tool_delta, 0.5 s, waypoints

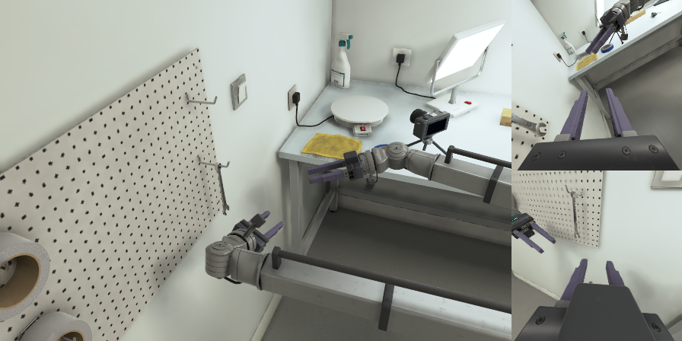R 112 705 939, -97 23 2, 4 4 100, 36. L -11 726 783, 48 32 82, 73 36 -57, 35. Camera 1765, -4 58 81, 100 7 0

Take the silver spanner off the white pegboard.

R531486476505518495500 L518423465529520473500
